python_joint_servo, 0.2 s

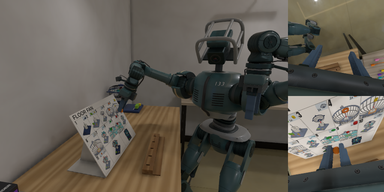R joints 118 42 -108 100 -93 97 -68, 506 -261 233, 23 -35 -91, -85 -53 -1, 17. L joints 152 59 -125 107 -56 102 141, 369 301 331, 0 -1 -100, 99 16 0, 68. Torso joints 301. Base. Camera 955 490 507, -61 -76 -23, -78 63 0
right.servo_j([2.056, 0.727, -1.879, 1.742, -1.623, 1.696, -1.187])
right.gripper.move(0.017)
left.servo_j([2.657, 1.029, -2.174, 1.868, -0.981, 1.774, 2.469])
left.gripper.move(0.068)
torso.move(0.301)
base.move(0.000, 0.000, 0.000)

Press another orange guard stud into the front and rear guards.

right.servo_j([2.157, 0.815, -1.903, 1.755, -1.550, 1.825, -1.091])
right.gripper.move(0.000)
left.servo_j([2.657, 1.029, -2.174, 1.869, -0.981, 1.774, 2.469])
